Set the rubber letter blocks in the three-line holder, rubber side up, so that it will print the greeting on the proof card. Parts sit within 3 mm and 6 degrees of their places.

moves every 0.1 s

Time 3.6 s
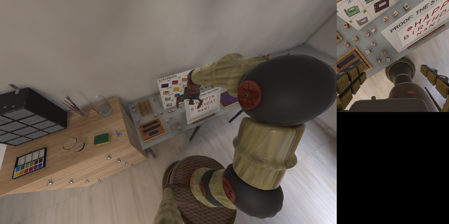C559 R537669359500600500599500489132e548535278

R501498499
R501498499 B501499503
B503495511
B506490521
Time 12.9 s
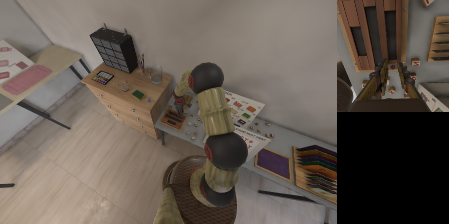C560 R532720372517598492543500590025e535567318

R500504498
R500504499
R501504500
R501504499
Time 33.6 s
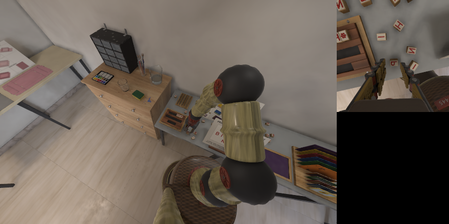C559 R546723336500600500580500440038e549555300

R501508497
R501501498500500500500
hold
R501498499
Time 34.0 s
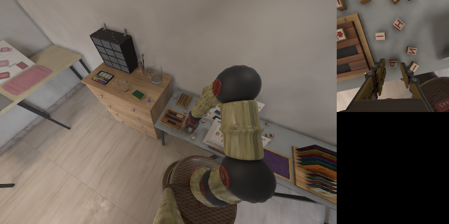C559 R546724335500600500580500440038e549556301

hold
R500502498
R500505496499500500500
R500507496
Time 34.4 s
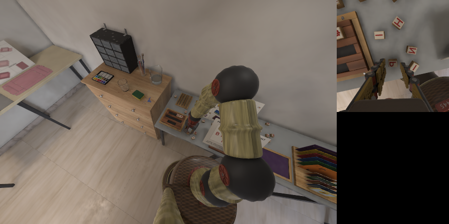C559 R546726335500600499580500440038e549557302

R501508499
R501508499
R501508499
R501505499
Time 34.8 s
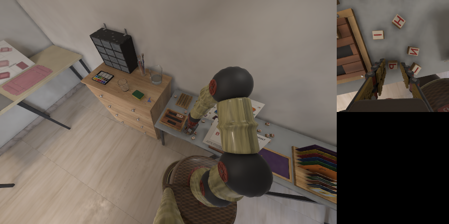C559 R546730335500600499580499440038e548560305

R501502499501500500482
hold
R500499498
hold
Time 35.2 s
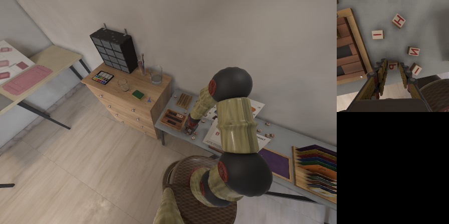C559 R546730335500600500580500440029e548561306

hold
hold
hold
hold
R501497499
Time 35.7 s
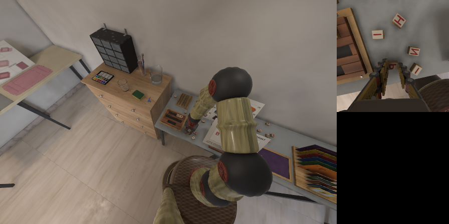C559 R546730335500600500580500440025e548561305

R501491499
R500484501500501500500
R497479506500506500500
R492479514499514500500
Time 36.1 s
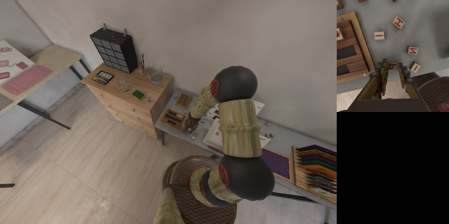C559 R545725336500600500578500437025e548557302

R485480526500524500500
R480484535500531500500
R477487540500536500500
R476490541500538500500
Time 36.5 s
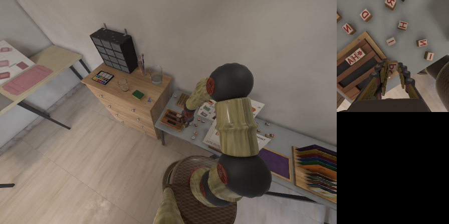C559 R537719350501600499545499411025e544556303

R476490541501538500500
R476491541501538501500
R476492540501538501500
R477495539501537500500
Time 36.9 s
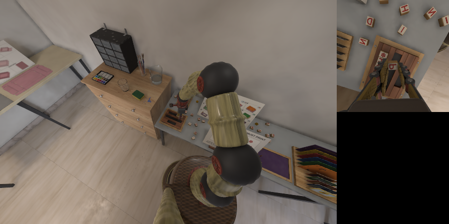C559 R526715367500600499491499400025e539560309

R481502533501531500500
R486508524501523500500
R493512513501513501500
R498512504501506501500
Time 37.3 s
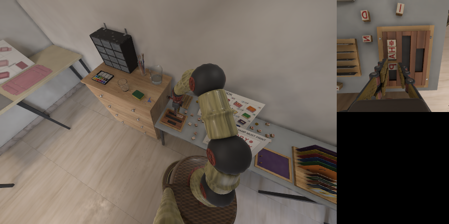C560 R520718377501600499458499409025e535566315

R501508499
R501502498501500500500
hold
R500498499
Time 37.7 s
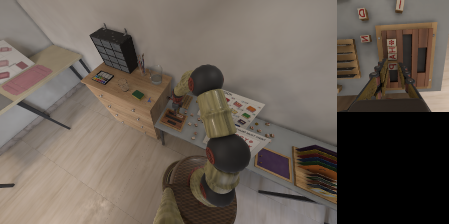C560 R520721378500600500456500410025e535568317

hold
hold
R500499499501499500500
R499501499
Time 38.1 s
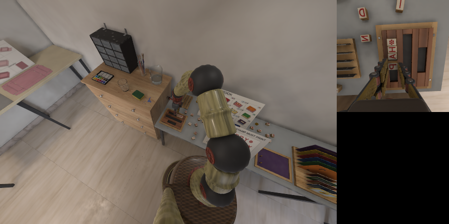C560 R520721378500600500456500410025e535568317

R500503498
R501504499
R501504499
R501504499
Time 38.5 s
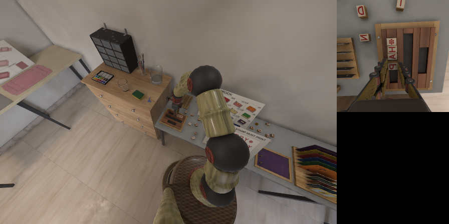C560 R519723378500600500457500410025e534569318

R501504499
R501504499
R501504498
R502504498
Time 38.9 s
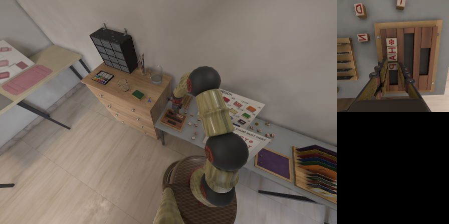C560 R519726378500600500457500410025e534571319

R502504498
hold
R501500499
hold
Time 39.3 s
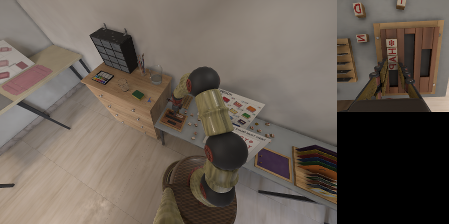C560 R520727378500600500457500410025e534572319

hold
R501499499500500500510
R501499499500500500506
hold
hold
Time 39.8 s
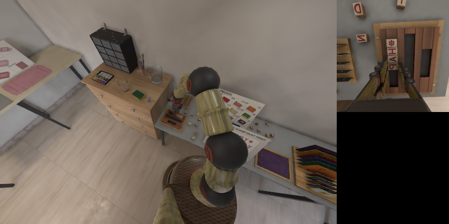C560 R520727378500600500457500410027e534572320

hold
hold
R500495498
R500488498
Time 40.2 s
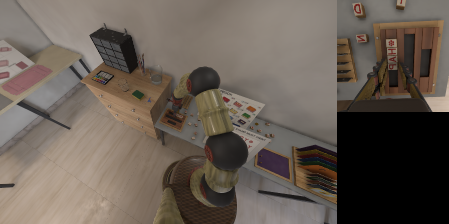C560 R520727377500600500457500410031e534572319

R503480499500500501507
R511473497
R523471494501499502500
R540471490501498502500
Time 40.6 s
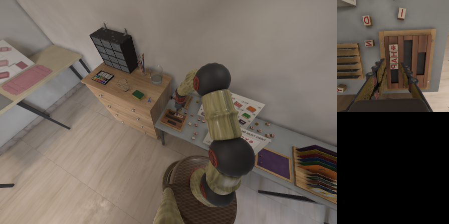C560 R526716376498600501458501409038e539564314

R554475487500497502500
R561483485500497502500
R563489484500497501500
R564493483500496500500
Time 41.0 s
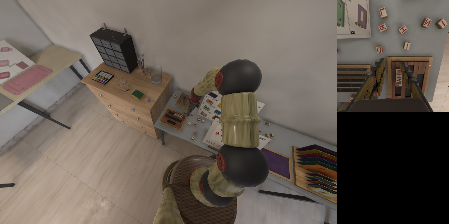C560 R551710371495600502462500408038e552557307

R565495483500496499500
R565497482499497499500
R565498482499497499500
R565500481500497499500
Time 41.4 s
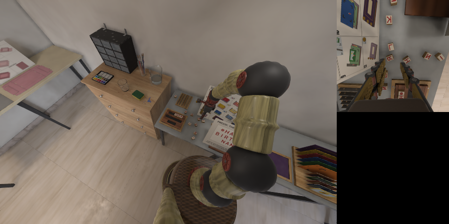C559 R578709364495600502467500406038e566555303

R565501480500498498500
R564501479499498498500
R564501478
R564502477
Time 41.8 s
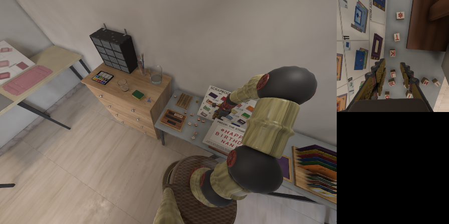C559 R605710356495600501469500405038e579556299

R563502476499500498500
R562501475
R562500476499499497500
R563499476
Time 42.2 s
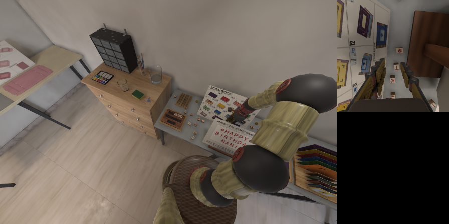C559 R627711347496600501469500405038e593558295

R563498477499499497500
R563496478499499497500
R563496480499499497500
R564496481499499497500
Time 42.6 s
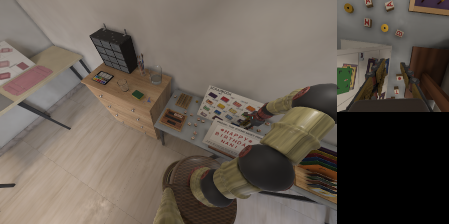C559 R657710337499600500471500404038e605562291

R565496483499499497500
R564497484499498497500
R564499485
R565503487500498498500
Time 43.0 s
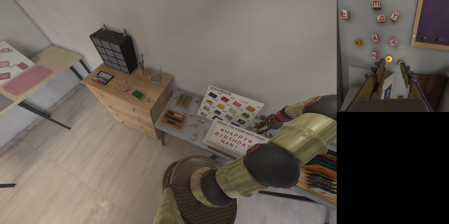C559 R684710331501600499473499404038e618569287

R565508490
R563515493500498499500
R558520497500499500500
R547523500500499500500
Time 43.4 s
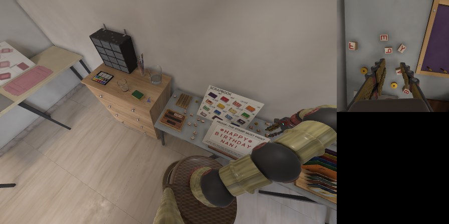C559 R710717329499600499475499403038e633585287

R533522501
R517518501500500499500
R506513500
R500506500501500499500
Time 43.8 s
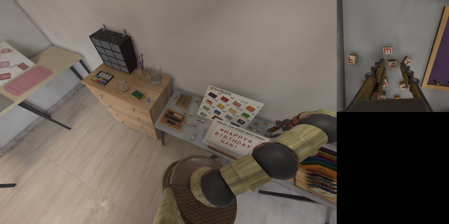C559 R716724329499600499475499403038e639596288

hold
hold
hold
R499499500
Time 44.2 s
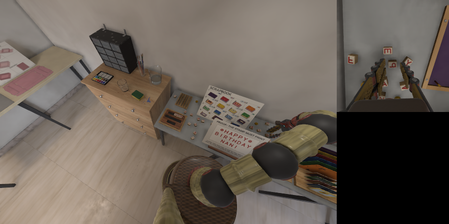C559 R716725329499600500475500403038e640597288

R498499500
R497498500
hold
hold
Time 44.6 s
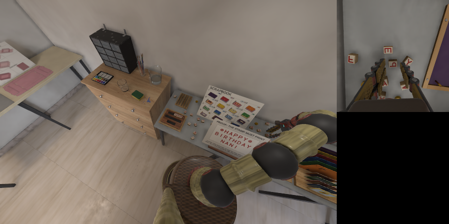C559 R716725330500600500475500403038e639597288

hold
R498503499
R497507500500501499500
R497510500
R498508499
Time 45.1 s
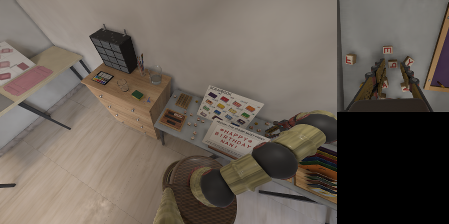C559 R716728330500600500474500403038e640598288

R498507498
R499504499500500500482
R499501499
hold
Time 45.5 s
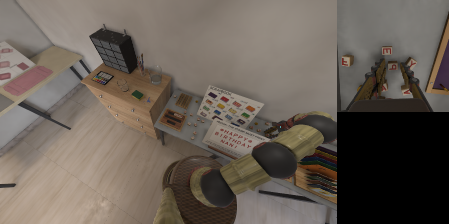C559 R715731330500600499474499403038e640600289

hold
hold
hold
hold
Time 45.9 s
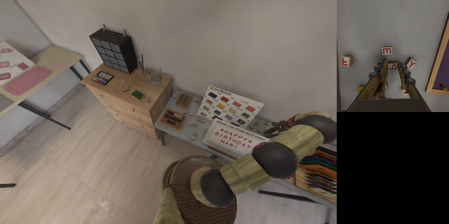C559 R715731330500600499474500403026e640600289

hold
hold
hold
R499497499
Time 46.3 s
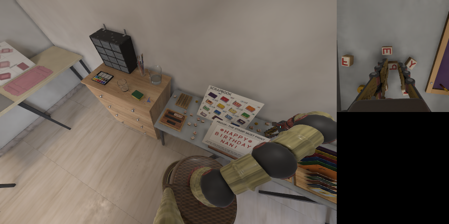C559 R715731330500600499474499403025e640600289

R499490499
R497482499
R490473499500497500500
R479469498500492501500
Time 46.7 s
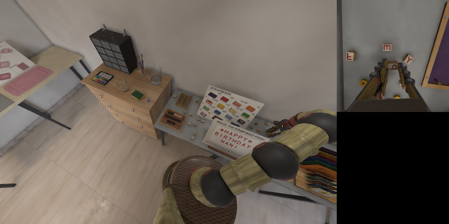C559 R713723330500600500477500403025e638595288

R466466499500486501500
R455467501500481501500
R447472505500478501500
R444478507500476501500
